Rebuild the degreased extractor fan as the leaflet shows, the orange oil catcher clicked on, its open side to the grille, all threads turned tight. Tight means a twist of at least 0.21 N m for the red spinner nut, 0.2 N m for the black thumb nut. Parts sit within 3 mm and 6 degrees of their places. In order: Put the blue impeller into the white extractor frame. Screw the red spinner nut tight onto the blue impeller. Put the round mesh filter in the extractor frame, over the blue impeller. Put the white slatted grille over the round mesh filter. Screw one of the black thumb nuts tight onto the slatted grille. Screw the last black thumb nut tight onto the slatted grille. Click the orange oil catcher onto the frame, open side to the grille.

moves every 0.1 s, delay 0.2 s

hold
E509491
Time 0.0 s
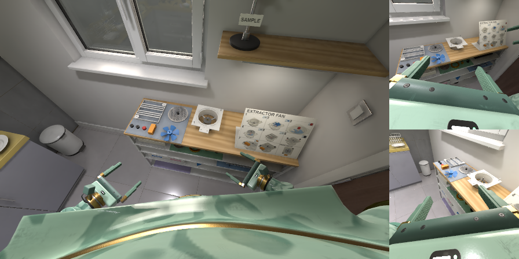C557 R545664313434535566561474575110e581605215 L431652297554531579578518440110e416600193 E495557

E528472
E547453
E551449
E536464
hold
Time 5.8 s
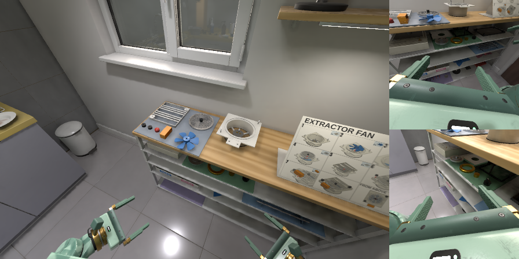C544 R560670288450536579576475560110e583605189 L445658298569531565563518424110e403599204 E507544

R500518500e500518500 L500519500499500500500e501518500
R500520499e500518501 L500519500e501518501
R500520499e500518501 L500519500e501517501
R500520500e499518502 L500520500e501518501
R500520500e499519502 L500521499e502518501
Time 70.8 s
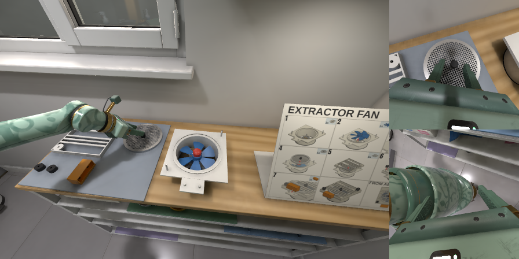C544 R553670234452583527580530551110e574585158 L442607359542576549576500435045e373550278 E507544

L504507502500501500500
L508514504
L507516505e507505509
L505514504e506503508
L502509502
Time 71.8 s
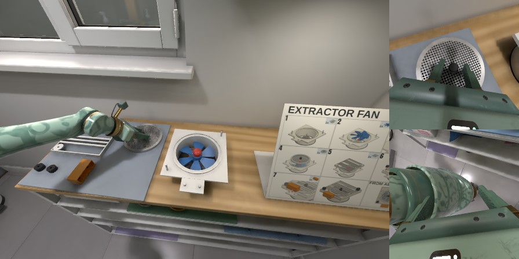C544 R553670234452583527580530551110e574585158 L445614361543576549575500434027e376552281 E507544

hold
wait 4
L501488499
L504475497
L512465493
L522462488
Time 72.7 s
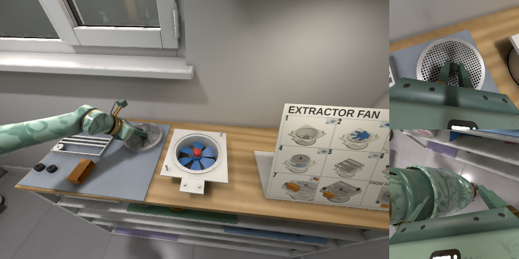C544 R553670234452583527580530551110e574585158 L445609360543576549575500434021e376550281 E507544

L533466483
L540473479
L543480477
L545486476e518496521
L547490475
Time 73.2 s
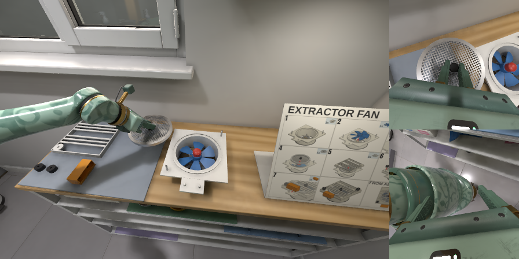C544 R553670234452583527580530551110e574585158 L463593351542577549575500434021e379547286 E507544

L546494475501500500500
L547498474
L547500475500501500500
L545505476
L541509477e538504522
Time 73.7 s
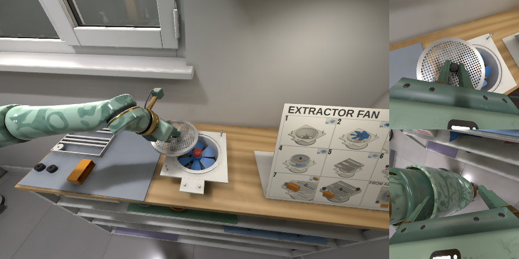C544 R553670234452583527580530551110e574585158 L486590338542576549575501434021e390547297 E507544

L530511483
L519511489501501500500
L508508495
L502502499500500500500
hold
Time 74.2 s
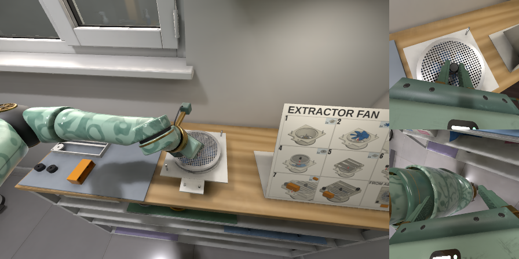C544 R553670234452583527580530551110e574585158 L503596329542576549575501433021e407551307 E507544

hold
L500503501
L500506503499499500500
L500507502
L500506500
hold
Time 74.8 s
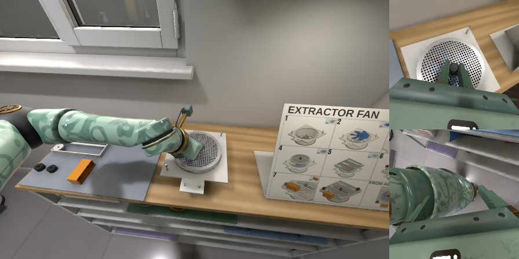C544 R553670234452583527580530551110e574585158 L503597330542577549575501434021e408552307 E507544

L500501499
hold
hold
L500500500500500501515
hold
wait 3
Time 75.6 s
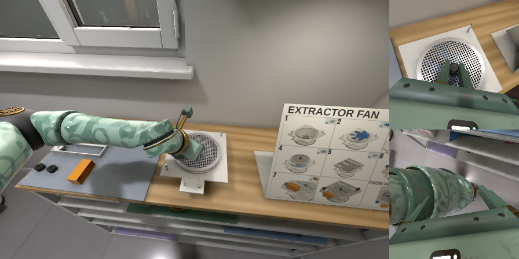C544 R553670234452583527580530551110e574585158 L503599330542577548575500434021e408553307 E507544

hold
L498494500500500500500
L495484501499500499500
L484481503497499498500
L466485507494498497500
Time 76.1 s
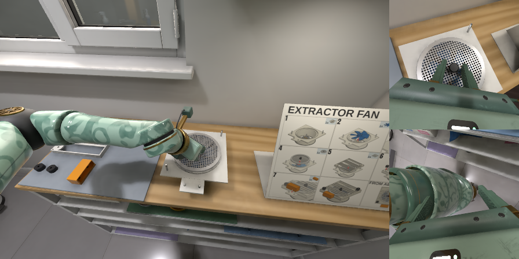C544 R553670234452583527580530551110e574585158 L502597330542577548575500434036e406551306 E507544

L452491510493497497485
L447495511493496497500
L448496511495496498500
L447497512497495498500e465491466
L447499512498494499500
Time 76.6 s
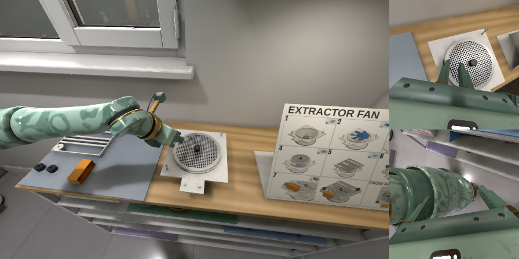C544 R553670234452583527580530551110e574585158 L481591335543580542578490439021e385548292 E507544

L447500513499494501500
L446500513501493502500
L446500513503492503500
L445501513504492504500
L446502513504492505500
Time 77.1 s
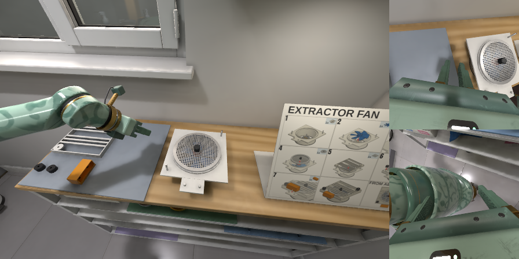C544 R553670234452583527580530551110e574585158 L451591342538580546585489449021e370544274 E507544

L446502513503492505500
L445502512503492505500
L445503512503491505500
L445504512503491505500
L446504512503492505500
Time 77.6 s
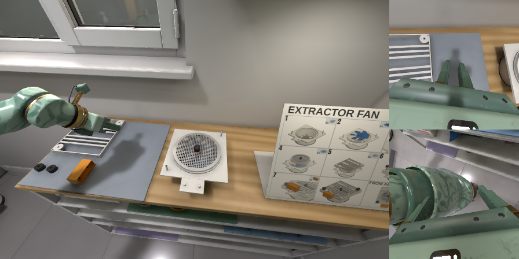C544 R553670234452583527580530551110e574585158 L421592350523580556592500462021e364542261 E507544

L446505511503492504500
L447507511502493503500
L447508511502493502500
L448509511501494500500
L448511510501494499500
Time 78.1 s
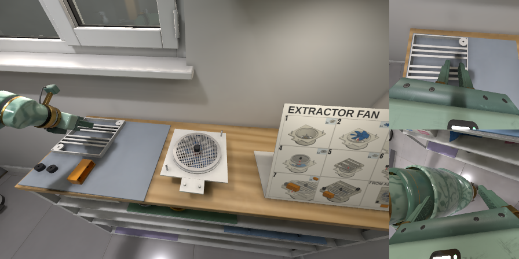C544 R553670234452583527580530551110e574585158 L394595356510578562596508474021e363541255 E507544

L451515510501495497500
L454519510500496496500
L464520508500497496500
L477519505500497496500
L488514502
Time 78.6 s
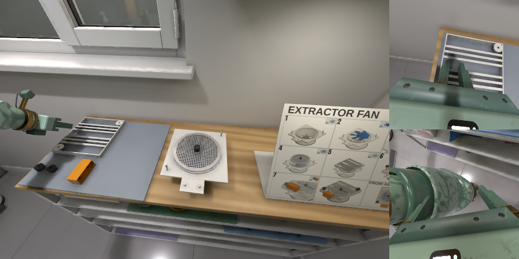C544 R553670234452583527580530551110e574585158 L364604363507577563599503485021e364543258 E507544

hold
L500501500
hold
hold
hold
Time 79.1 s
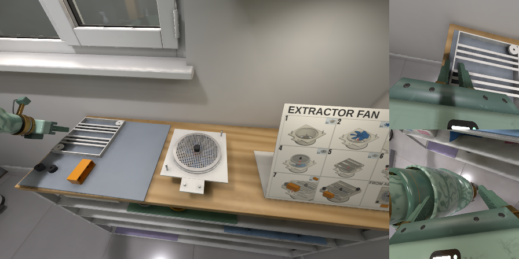C544 R553670234452583527580530551110e574585158 L360609364508577564599500487021e364545260 E507544

hold
hold
L501500500
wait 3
L501506505
L501514509501500500500
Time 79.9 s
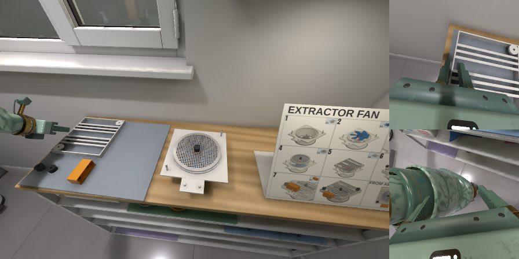C544 R553670234452583527580530551110e574585158 L360609364508577564599500487021e364545260 E507544

L502517509
L501515506
L501508503
L500502501
hold
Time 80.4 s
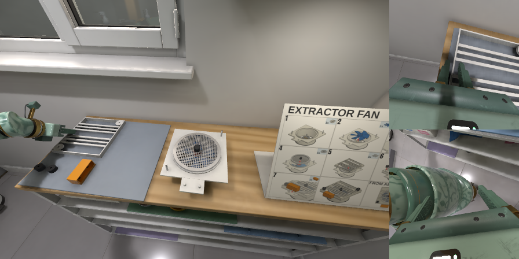C544 R553670234452583527580530551110e574585158 L361616367508576564599500487021e367549265 E507544

L500499500500500500479
hold
hold
hold
hold
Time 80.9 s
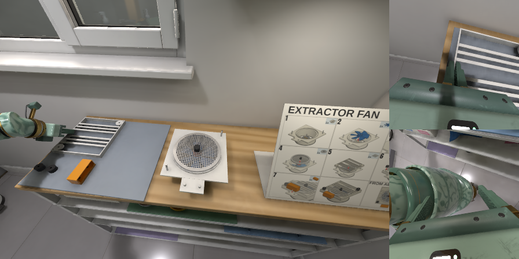C544 R553670234452583527580530551110e574585158 L361616367508576564599500487003e367549265 E507544

hold
L500488499
L502475499
L510465496
L520459493
L531463491500500499500
L540470489
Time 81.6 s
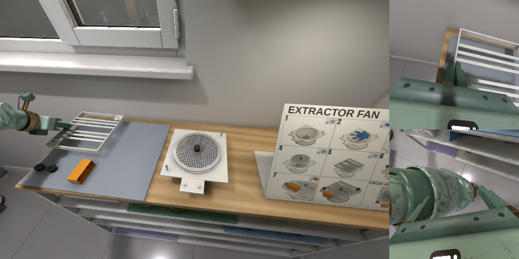C544 R553670234452583527580530551110e574585158 L365602366508576564599501487003e364544260 E507544

L546477487
L549481486
L550485486
L550488486
L551490486
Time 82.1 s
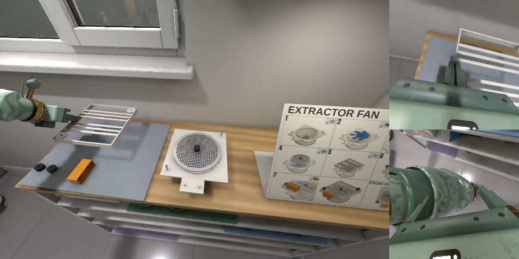C544 R553670234452583527580530551110e574585158 L389590359507576564599501487003e363540255 E507544

L552492486
L552494485
L551495485
L551496486e508504523
L551497486
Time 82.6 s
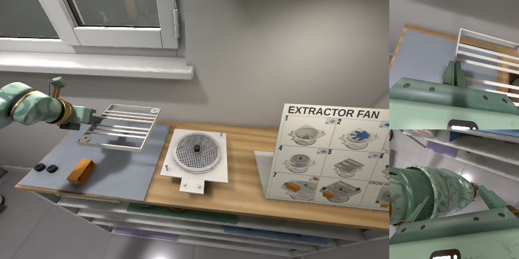C544 R553670234452583527580530551110e574585158 L417586351508576564599501487003e365542262 E507544

L551499485
L551501485
L552502486
L551503486501501499500e528499539
L549504486e530479539
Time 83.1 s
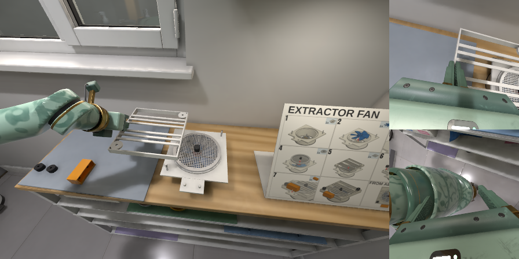C544 R553670234452583527580530551110e574585158 L445586343508576564599501487003e374546280 E507544

L546504486e535462539
L544507487e542458537
L543512487e549463534
L535514490e546472526
L523513493e536481516
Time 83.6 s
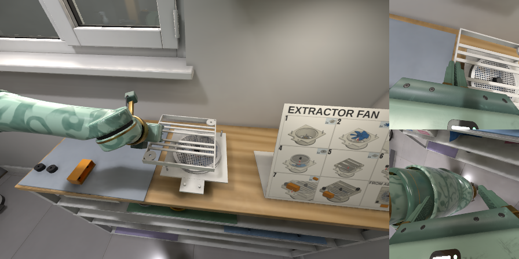C544 R553670234452583527580530551110e574585158 L470591335508576565599501487003e396529301 E507544

L511509496e520491508
hold
L500499499
hold
L500500499501500500500
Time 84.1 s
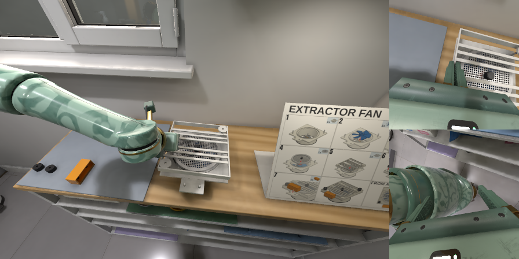C544 R553669233452583527580530551110e574584158 L477594333508576564599501486003e406523305 E507544

L500502500500500500500
L500505500499499499500e501501500
L500508500e504496501
L500509499500500499500e507492501
L500510499e510489502
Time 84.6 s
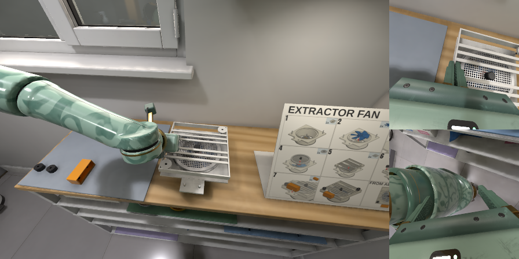C544 R553670234452583527580530551110e574585159 L477597334508576564599500487004e407524306 E507544

L500508500e512488502
L500506500e508492501
L500502500
hold
hold
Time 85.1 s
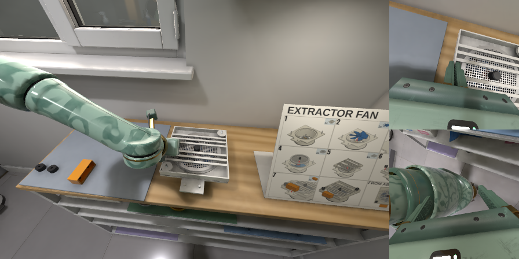C544 R553671235452583527580530551110e574586159 L477602334508577564599500487003e411520307 E507544

L500495499e506485498
L500489499
L500486499
L499489499
L500491500
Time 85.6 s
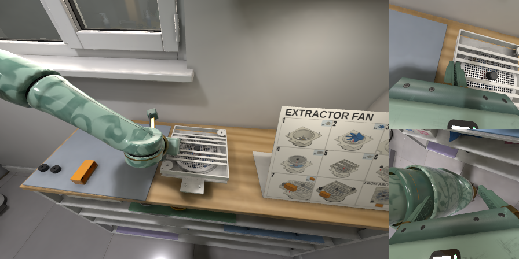C544 R553673235452583527580530551110e574587161 L477600335508576564599500487003e412517307 E507544

hold
hold
hold
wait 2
L500501499501500499500
L500502499502500498500
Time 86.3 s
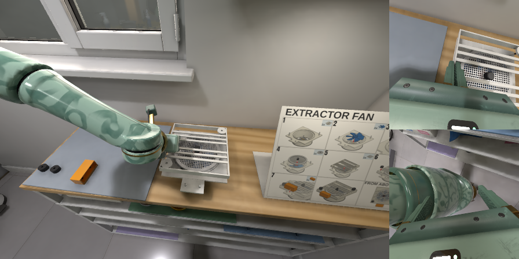C544 R553673235452583527580530551110e574587160 L477598334508576564599500487003e412515306 E507544

hold
hold
hold
L501504500501500500500e514490501
L501509500e528477501
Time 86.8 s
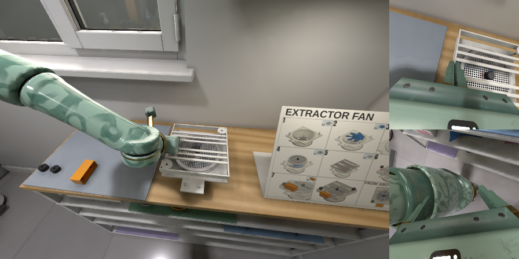C544 R553673235452583527580530551110e574587160 L477599334509575565599499487003e412516306 E507544

L501511500e537472499
L500510500500500500500e537476498
L499505500e524486498
Le511495499
hold
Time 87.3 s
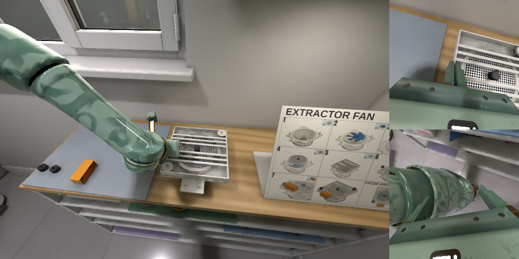C544 R553673235452583527580530551110e574587160 L477603335509575566599499487003e427505306 E507544

hold
L499495500e498500499
L499490500e492497497
L500486499e488498496
L501487499e489497496
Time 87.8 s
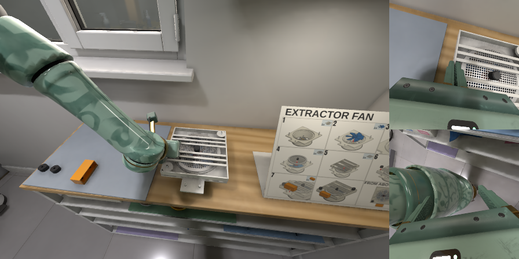C544 R553673235452583527580530551110e574587160 L476602335509575566599499487003e426503305 E507544

L500492500e493500498
hold
hold
hold
hold
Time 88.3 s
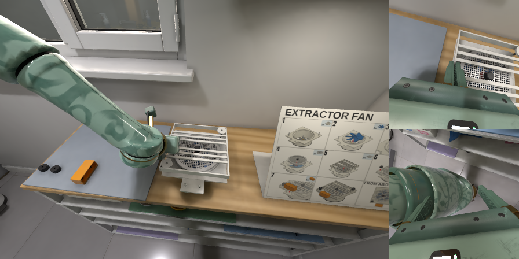C544 R553673235452583527580530551110e574587161 L477599335509575566599499487003e423503304 E507544

hold
L500500499501500499500
L500501499502500499500e500506502
Le498507502
hold
hold
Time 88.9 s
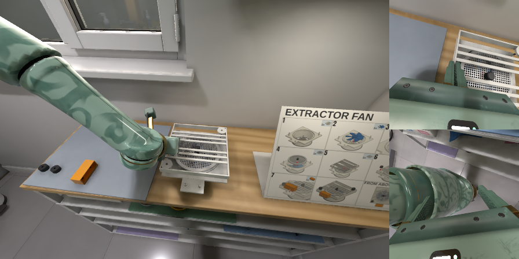C544 R553673235452583527580530551110e574587160 L477599334509573567599499487003e423504305 E507544

L500496499e496501499
L500493499e494501498
Le496499498
hold
L500499500
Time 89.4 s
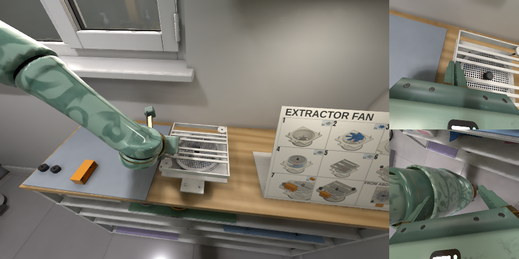C544 R553673235452583527580530551110e574587160 L477597334509573567599499487003e421504304 E507544

hold
hold
hold
R500501500e507499501 L500498500
R500505500e519499503 Le497502500
R500509499e526501505 Le496504500
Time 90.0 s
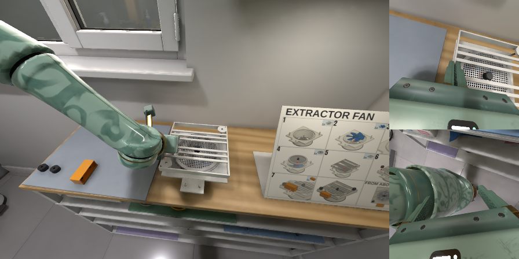C544 R553673235452583527580530551110e575587160 L476597334509573567599499487003e421504304 E507544

R501513499e526504507 L500499499e496505499
R500515500e523507508 Le496504497
R500516500500500500500e520508509 Le495505497
R501515500e517508508 L500499500e495507498
R501512500e515507508 Le496506498
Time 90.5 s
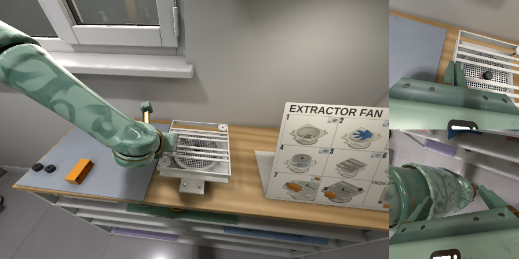C544 R553673232451583526580531551110e587583161 L476590331509573567599499487003e418500300 E507544

R500509500e513505507 L501500500e498505499
R500505500e511502505 Le500503499
R500501500e507500503
Re503499501
hold
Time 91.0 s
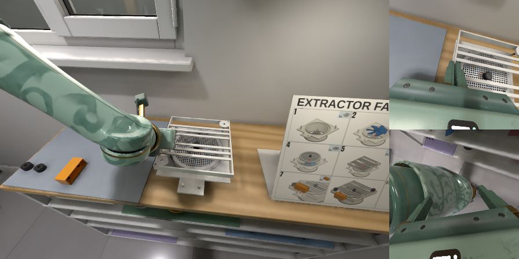C544 R553673229451583527580531551110e593579161 L476584328509573567599499487003e417495296 E507544

hold
hold
L499503500500499500500
R500500500 L499506500
L499507500
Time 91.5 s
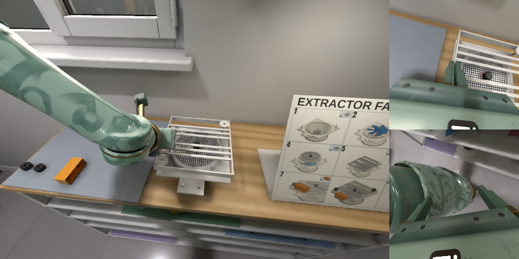C544 R553673229451583526580531551110e594579162 L476585328509573567599499487003e417496296 E507544

L500507499
L500507499
L500507500
hold
L500500499
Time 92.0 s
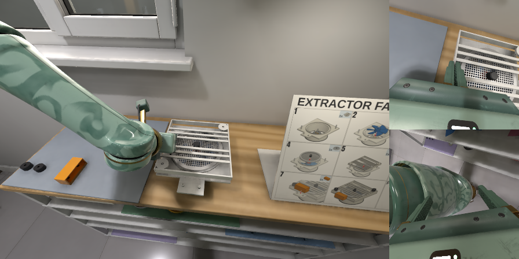C544 R553673229451583527580531551110e594579162 L476589328508573567599500488003e418499299 E507544

hold
hold
L500501500
L500502500
L500503500
L500503500
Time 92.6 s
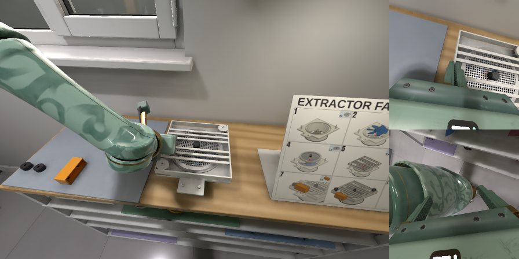C544 R553673229451583527580531551110e594579162 L476590329508573567599500488003e419499300 E507544

L500504499
L499503499
L500502499
L500501500500500501500
hold
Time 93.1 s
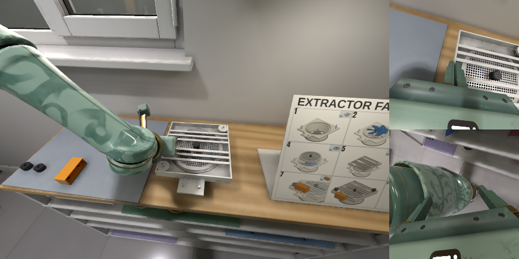C544 R553673229451583527580531551110e594579162 L476591328509573568599499488003e419501300 E507544

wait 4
L500500500500501501500
hold
hold
L500501500501500500511
hold
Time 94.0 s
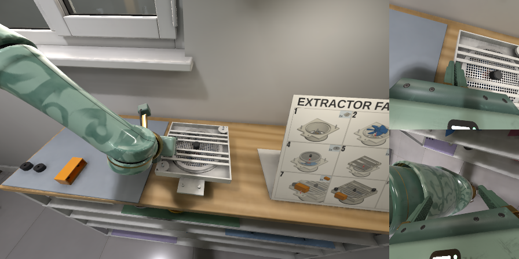C544 R553673229451583527580531551110e594579162 L476592329509573567599500487003e419501300 E507544

hold
hold
L500497499
L500490499499500499500
L497483500497500497500
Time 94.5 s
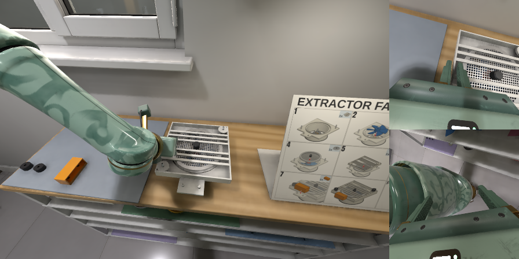C544 R553673229451583527580531551110e594579162 L476592328509573568599500487014e419501301 E507544

L489484503492500494500
L480490506488500490528e439516478
L473494508487499488500e429531474
L467496509488499487500e433540468
L462497510490497486500e439545462
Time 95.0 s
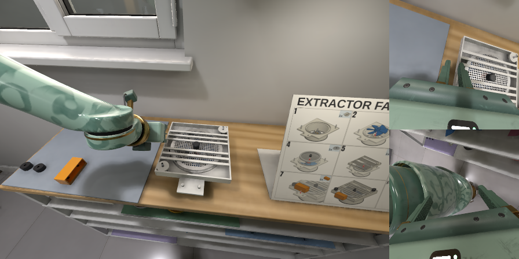C544 R553672229451583527580531551110e594579162 L468585331519581555598484489042e394506290 E507544

L456498511492495487500e447548458
L450498511495494489500e458546456
L447499509498493492500e468537455
L445500506501491497500
L445500504502489501500
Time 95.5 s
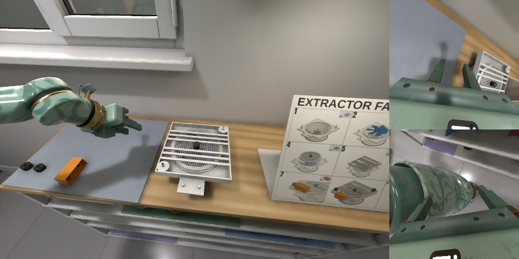C544 R553672229451583527580531551110e594579162 L444583337533581548592462501042e368529268 E507544

L445501501502488503500
L446502498502489503500
L445503494501489504500
L446504490500488504500
L446505486498488504500
